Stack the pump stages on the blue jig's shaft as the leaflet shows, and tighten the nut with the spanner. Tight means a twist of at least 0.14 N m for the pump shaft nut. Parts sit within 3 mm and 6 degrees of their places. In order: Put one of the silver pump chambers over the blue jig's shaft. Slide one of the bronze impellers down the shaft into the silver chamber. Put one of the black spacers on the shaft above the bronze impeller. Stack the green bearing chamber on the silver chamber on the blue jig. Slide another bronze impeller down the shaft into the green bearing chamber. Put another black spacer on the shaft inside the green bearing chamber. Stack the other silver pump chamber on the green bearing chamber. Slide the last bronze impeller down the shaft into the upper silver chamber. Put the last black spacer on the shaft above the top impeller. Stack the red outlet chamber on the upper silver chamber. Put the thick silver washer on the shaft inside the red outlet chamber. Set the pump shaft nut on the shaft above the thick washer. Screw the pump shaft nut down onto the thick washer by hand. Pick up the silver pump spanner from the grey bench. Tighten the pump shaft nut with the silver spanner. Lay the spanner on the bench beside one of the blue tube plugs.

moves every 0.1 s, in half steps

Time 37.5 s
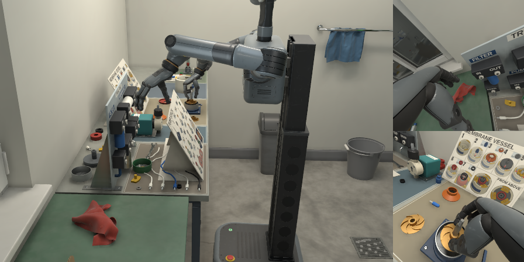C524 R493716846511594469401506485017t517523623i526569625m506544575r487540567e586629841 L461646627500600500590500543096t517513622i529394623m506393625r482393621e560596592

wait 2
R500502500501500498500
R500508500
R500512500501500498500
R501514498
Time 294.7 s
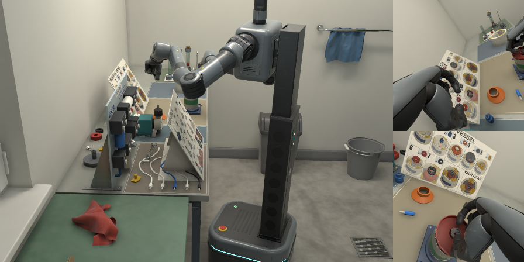C524 R493707847500599486404503526009t517528608i526564609m506543575r487540567e604682847 L448670780493599513545514412011t517473608i526434610m506457575r487460566e497642671

R491498499498386501500e468450604
R492498494498386501500e446452589
R493498492496384501500e427454572
R495496491496384501500e411458554
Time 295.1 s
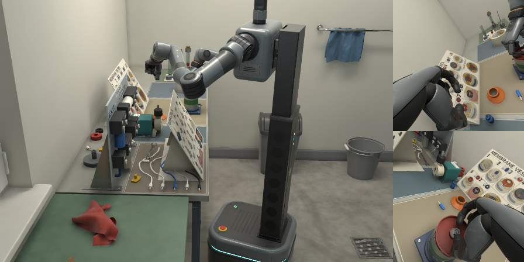C524 R492707846511599490417504444009t517528608i526564609m506543575r487540567e594671867 L448670780493599513545514412011t517473608i526434610m506457575r487460566e497642671

R497496491498384501500e401464537
R501498489497384499500
R502498489497384499500
R502498489498384501500e398454512
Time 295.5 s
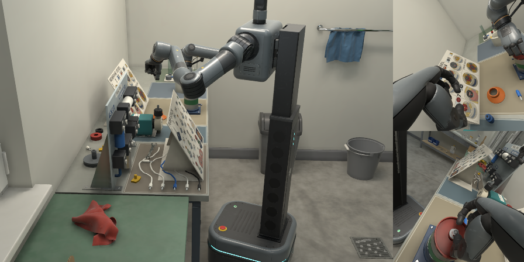C524 R492706845515599501490503401009t517528608i526564609m506543575r487540567e572663872 L448670780493599512545514412011t517473608i526434610m506457575r487460566e497642671

R505498490500384500500e401422526
R506498494500384500500t500501500e404400529
R508498497500386500500e408394517
R510498499499386498500e418398503
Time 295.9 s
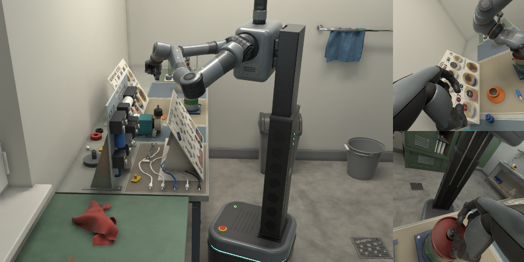C524 R493706843508599512570503429009t517528608i526564609m506543575r487540567e552644877 L448670780493599512545514412011t517473608i526434610m506457575r487460566e497643671

R511498501500386500500e430404494
R511500502500386500500e444414490
R510500505500392500500e463434492
R508500506499420498500e481464494
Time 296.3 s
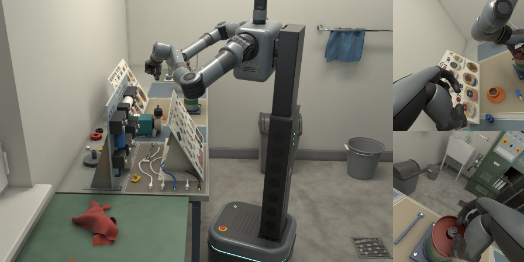C524 R494706844496599515600503505009t517528608i526564609m506543575r487540567e540626876 L448670780494599513545514412011t517473608i526434610m506457575r487460566e497643671

R505500502499450498500
R503502501500476500500
hold
hold
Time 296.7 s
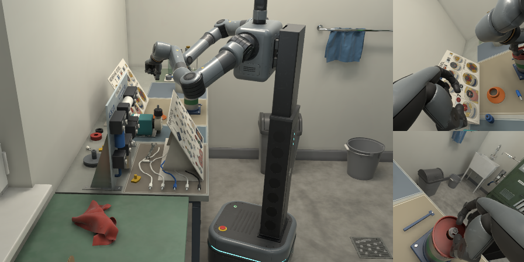C524 R495706845494599514596502528009t517528608i526564609m506543575r487540567e539624875 L448670780493599513545514412011t517473608i526434610m506457575r487460566e497642671

hold
R498500501494504494500
R496500506486508490500
R494502508483508489500
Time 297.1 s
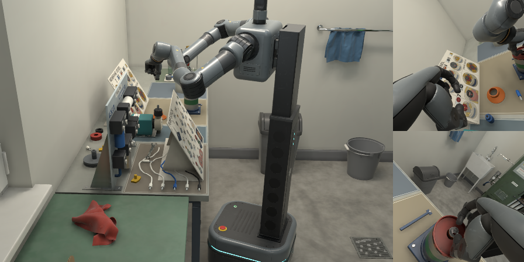C524 R495706845499600507597499525009t517528608i526564609m506543575r487540567e539625875 L448670780493599513545514412011t517473608i526434610m506457575r487460566e497642671

R494502508485508488500t500502500i500497500
R498500505491506493500t500504500i500495500
Ri500495500
Ri500494500
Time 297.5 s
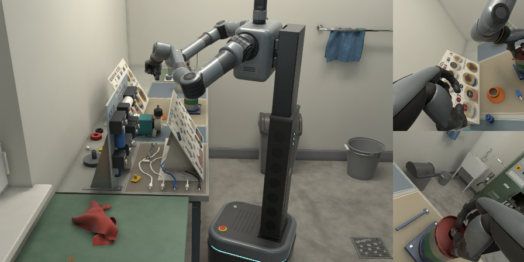C524 R494707846504600501598496522003t517532608i525560609m506543575r487540567e539626875 L448670780493599513545514412011t517473608i526434610m506457575r487460566e497642671

Rt500502500i500494500
Rt500502500i500494500
Rt500503499i500499499
Rt500500499i500498498
Rt501502498i500496497m500500498r500500498
Ri500495497m500500497r500500497
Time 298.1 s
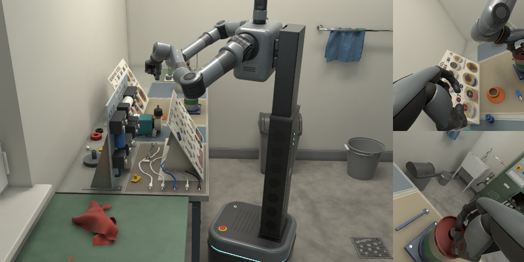C524 R494706846503600502598496522001t517533607i525557609m506544575r487540566e539626875 L448670780493599513545514412011t517473608i526434610m506457575r487460566e497642671

R500500500500502500500t501504498i500494497
R500500500500516500500i499493497m500500497r500500497
R497500499500534500500t501506498m500500497r500500497
R497500499500568500500m500500497
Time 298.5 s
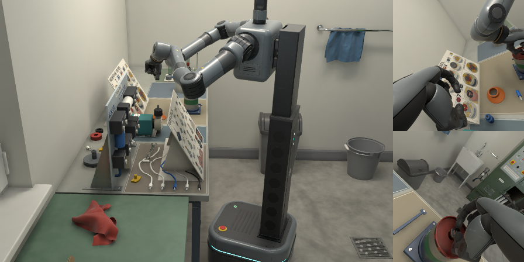C524 R495706846503600501599496513001t517533607i525556609m506544571r487540563e540626876 L448670780493599513545514412011t517473608i526434610m506457575r487460566e497642671

R497502499500598500500m500500497r500500497e526500521
R498502501500610500500m500500497
R498502501500612500500
R499502503499614498500m500500497r500501498
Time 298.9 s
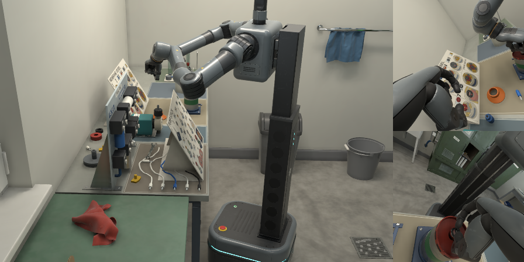C524 R494706845503600499583497445000t517533607i525556610m506544568r487540560e548627882 L448670780494599513545514412011t517473608i526434610m506457575r487460566e497643671

R499502503499614498500e575486540
R499502503500614500500
R501502504500614500500i499493496m500501498r500501498
R501500504500614500500e588462529
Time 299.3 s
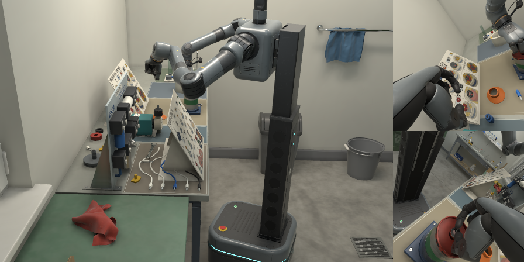C524 R493706845501600497503497400001t517533608i525556610m506544565r487541558e566623890 L448670780493599513545514412011t517473608i526434610m506457575r487460566e497642671

R501502504500608500500
R501500504500586500500
R503500503500562500500e532464506
R503500503500550500500
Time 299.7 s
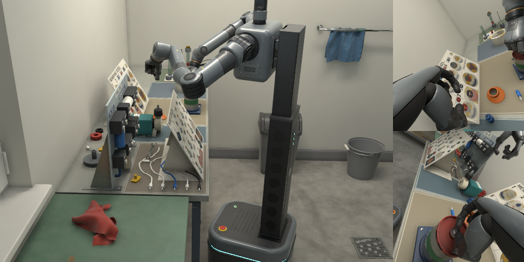C524 R493706846499600497441497419001t517533608i525556610m506545564r487542557e578614893 L448670780493599513545514412011t517473608i526434610m506457575r487460566e497642671

R503500501500548500500
R504500501498548501500e537516504
R504500499498548501500
R506500498500550500500e550550498
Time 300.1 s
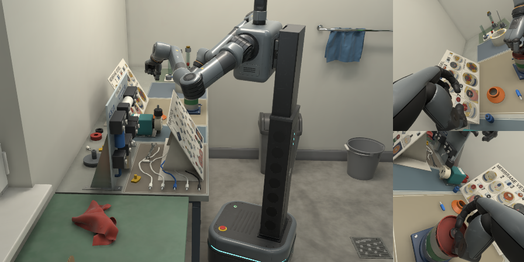C524 R493706846499600497419497442001t517533608i525556610m506545564r487542557e585616893 L448670780494599513545514412011t517473608i526434610m506457575r487460566e497643671

R506500498501552502500
R506502498501554502500
R506502498502572499500
R506502498502594499500e515580482
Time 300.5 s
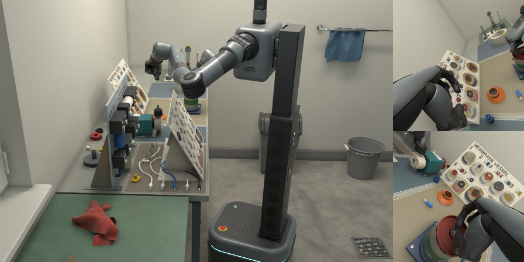C524 R493706847498600499401498487001t517533608i525556610m506545564r487542557e593629892 L448670780494599513545514412011t517473608i526434610m506457575r487460566e497642671

R504502499501608502500
R503502497501612502500
R505500496502590499500e459584468
R503500497502558499500
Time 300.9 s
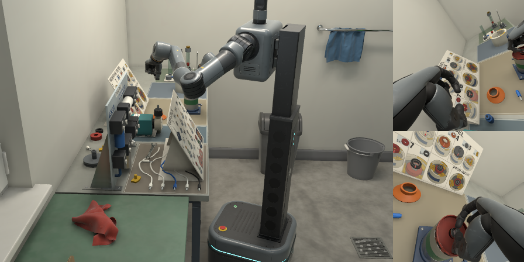C524 R494706847497600501419497559001t517533608i525556610m506545564r487542557e589648885 L448670780493599513545514412011t517473608i526434610m506457575r487460566e497642671

R503500497502528499500
hold
hold
hold
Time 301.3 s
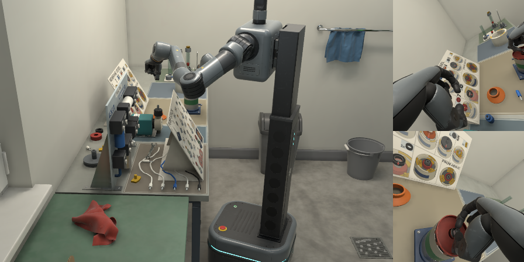C524 R494706847497600502427496569001t517533608i525556610m506545564r487542557e586651884 L448670780493599513545514412011t517473608i526434610m506457575r487460566e497642671

Rt501504498r500501500
R503500497501498497500t501502499i500497498
R503500497501484497500t500499500i500501500r500499500
R503502497500464500500r500499500
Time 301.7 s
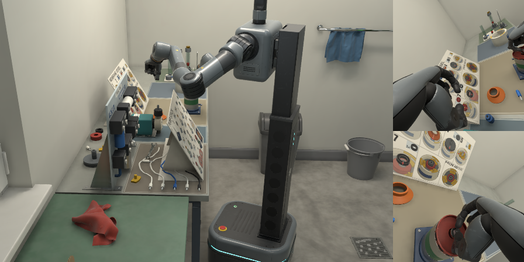C524 R494706847497600502422497562001t517533607i525557610m506545564r487542557e587650884 L448670780494599513545514412011t517473608i526434610m506457575r487460566e497642671

R501502497498430501500t500498500i500502500
R499502498498400501500t500497500i500503500e538406536
R499500498498388501500t500495500i501505500m500500501r500500501
R500498500498390501500i501507499m500499505r500499505
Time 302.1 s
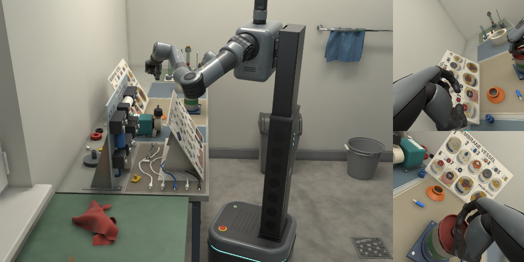C524 R494707846498600500400498495007t517529607i525561610m506545564r487542557e593633891 L448670780493599513545514412011t517473608i526434610m506457575r487460566e497643671

R498498501498412501500t500498500i500505499m500500506
R496496501498436501500i500502499m500500506r500499505
R498498501498446501500m500500506r500499506
R500498500498448501500m500500505
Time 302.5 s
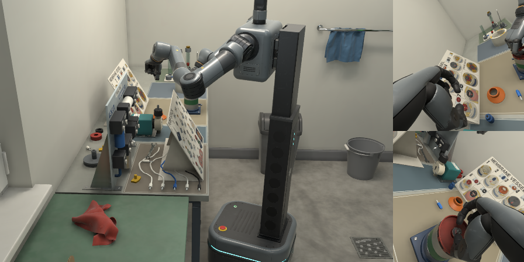C524 R494707846498600498415497448009t517528607i526565609m506544572r487540564e588620893 L448670780493599513545514412011t517473608i526434610m506457575r487460566e497643671

R499498503500450500500
R499500503500450500500m500500502
R499500498499450498500
R500500494499448498500e478526497
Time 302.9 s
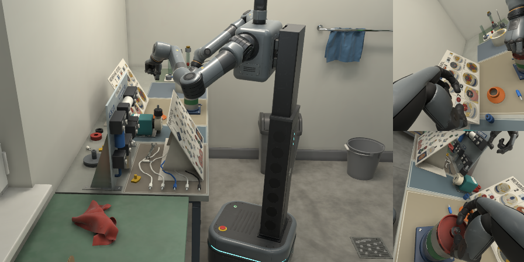C524 R493707846499600498440498420010t517528607i526565609m506544575r487540566e579613893 L448670780493599513545514412011t517473608i526434610m506457575r487460566e497643671

R502500495499446498500e484544497
R503502497497426499500
R501500497498400501500
R499498496498386501500
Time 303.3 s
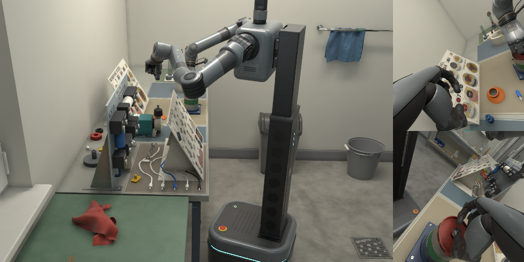C524 R494707846500600497498497400009t517528607i526565609m506544575r487540566e571623891 L448670780493599512545514412011t517473608i526434610m506457575r487460566e497642671

R499500496499384498500
R501500497500384500500e406520461
R504502499502384499500
R504500499502384499500e419498456
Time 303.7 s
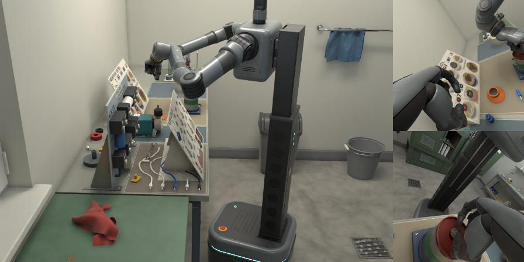C524 R494707845503600497575496434009t517528607i526565609m506544575r487540566e552629883 L448670780493599512545514412011t517473608i526434610m506457575r487460566e497642671

R503500501502386499500
R501500504503386501500e446490466
R503502501503388501500
R501500502503412501500e470478481
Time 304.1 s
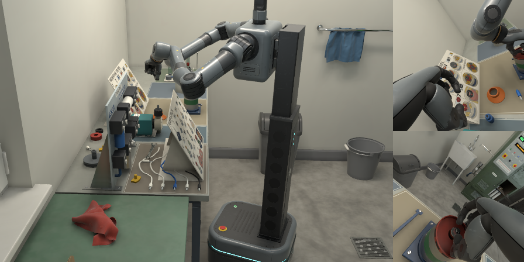C524 R495707845504600500600496503009t517528607i526565609m506544575r487540566e540627876 L448670780494599513545514412011t517473608i526434610m506457575r487460566e497643671

R501500502503444501500e479472488
R501500502502472499500
hold
hold
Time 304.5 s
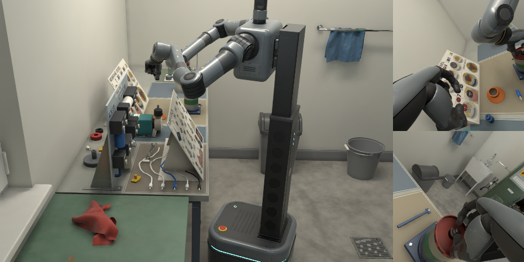C524 R495707846504600502596495529009t517528607i526565609m506544575r487540566e537624874 L448670780493599513545514412011t517473608i526434610m506457575r487460566e497642671

R499500503501504502500
R499498503499508504500t500502500i500497500
R499498503t500505500i499495500
R501500502
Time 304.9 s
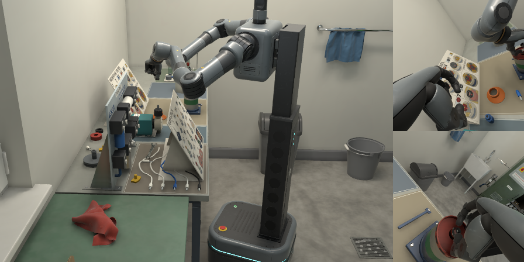C524 R494707846503600501597497525005t517531607i525561609m506544575r487540566e538624875 L448670780493599513545514412011t517473608i526434610m506457575r487460566e497642671

Ri499495500
Ri499495500
Rt500502500i499495500
Rt500497500i500497500
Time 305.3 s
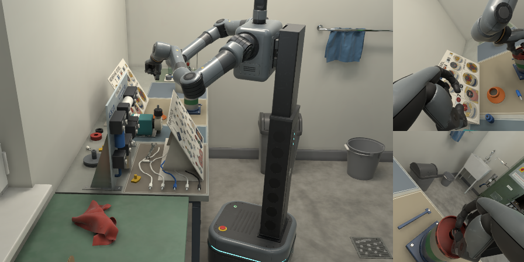C524 R494707846503600502597497525001t517533608i525557609m506544575r487540566e538624875 L448670780493599513545514412011t517473608i526434610m506457575r487460566e497642671

Rt501500499i500498498m500500499
R500502500500502500500t501502498i500497497m500500497r500501498
R497500499500516500500r500500497
R497500499500536500500t501504499i500496498m500500497
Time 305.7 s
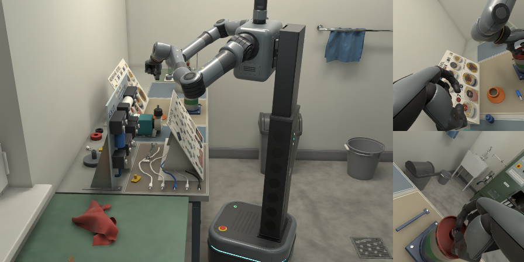C524 R494707846503600501599497517001t517533606i525557609m506544572r487540564e539624875 L448670780493599513545514412011t517473608i526434610m506457575r487460566e497642671

R497500499500568500500t500504499i499494498m500500497r500500497e511506509
R497500499500598500500t500505499m500500497r500500497
R498500501500612500500i500493497m500500497e538500529
R496500501499614498500t501505498m500500497r500500497
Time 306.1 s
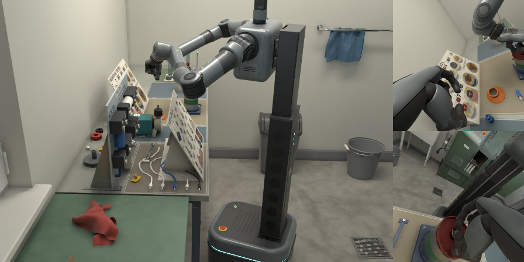C524 R494707846503600499585497447001t517533607i525556609m506544569r487540561e544624879 L448670780493599513545514412011t517473608i526434610m506457575r487460566e497642671

R496502501499614498500m500500497
R496502501500614500500m500500497r500501497e576488541
R497500503501614502500m500500497
R497500503500614500500e591472536
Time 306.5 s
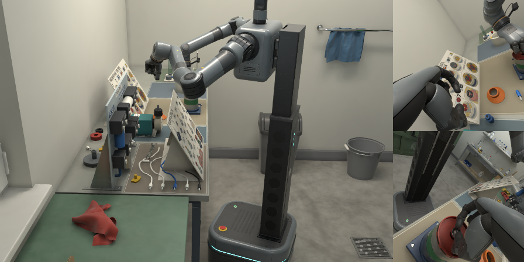C524 R494707846501600498516497401001t517533607i525556609m506544565r487541558e560622888 L448670780493599513545514412011t517473608i526434610m506457575r487460566e497642671

R498500505498616501500m500501498r500501499
R498500507501610502500e579454521
R498500505501584502500
R499500504498558501500
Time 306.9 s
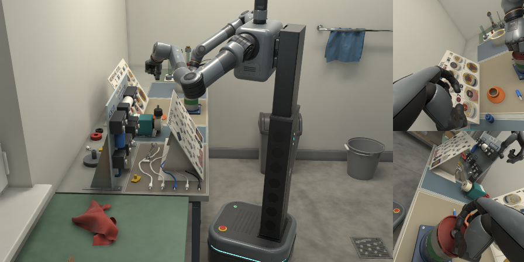C524 R493707846499600497447497415001t517533607i525557610m506545563r487542557e575614892 L448670779493599513545514412011t517473608i526434610m506457575r487460566e497642671

R499500504498544501500r500501499e515472501
R499500504500542500500
R499500504501542502500
R501500502501542502500e540524505
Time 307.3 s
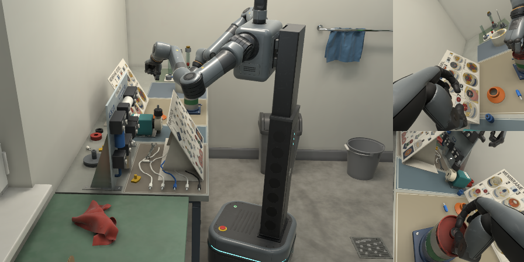C524 R493707846498600498423497436001t518533607i525556610m506545563r486543556e579610893 L448670779494599513545514412011t517473608i526434610m506457575r487460566e497642671

R503500501500544500500
R503502501498546501500
R503502501500546500500
R504500501500546500500
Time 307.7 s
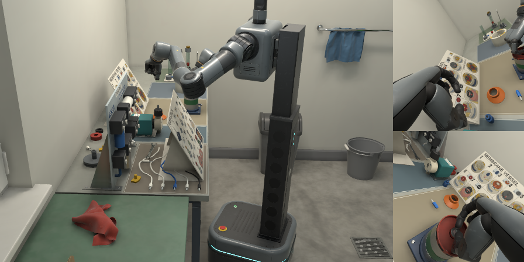C524 R493707847497600498406497466001t517533607i525556610m506545563r486543556e588620893 L448670780494599513545514412011t517473608i526434610m506457575r487460566e497642671

R504502501500564500500
R504502501502590499500
R504502501502606499500
R504502499501612502500
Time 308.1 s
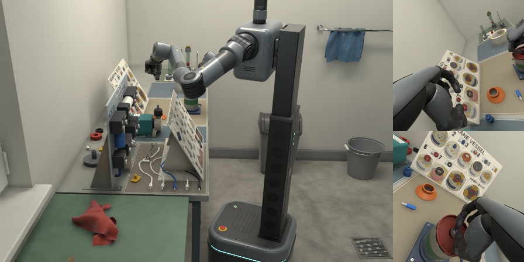C524 R493707847496600500406497533001t517533607i525556609m506545563r486543556e592635890 L448670780493599513545514412011t517473608i526434610m506457575r487460566e497642671

R504500499501594502500e462586469
R502500499502564499500
R501500497501534497500
R501500497502514499500
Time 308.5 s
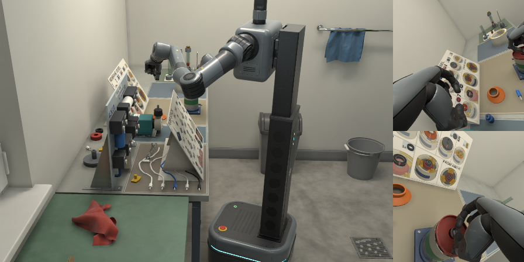C524 R494707847496600502427496569001t517533607i525556609m506545563r486543556e586649885 L448670780494599513545514412011t517473608i526434610m506457575r487460566e497642671

Rt501504499
Ri500495496
Rt501501500i500497497m500500501r500500501
R501500497499498498500t500501500i500498499
Rt500499500i500500501m500500499r500500499
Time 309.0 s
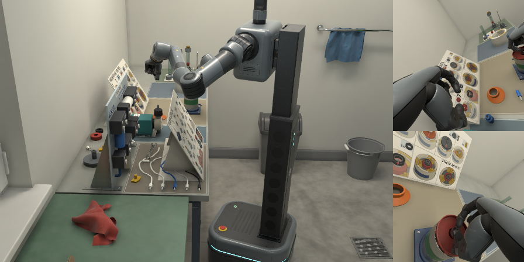C524 R494707847496600502428496569001t517533607i525556609m506545564r486543557e585649885 L448670780493599513545514412011t517473608i526434610m506457575r487460566e497642671

R501500497499488498500i500501501m500500499r500500499
R502500499499472498500t500498500i500502500
R500500500500444500500t500497500i500503500
R498502501498412501500t500496500i500504500e541416532
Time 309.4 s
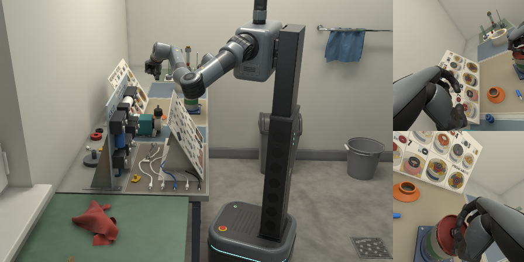C524 R493707846497600501414497550004t517531607i525558610m506545563r486543556e589644887 L448670780493599513545514412011t517473608i526434610m506457575r487460566e497642671

R501500502498394501500t500496500i501507499m500499505r500499504
R501498502498392501500t500498500i500505499m500500506r500499505
R498498501496404501500m500500506r500499505
R496496501497428503500m500500506r500499506
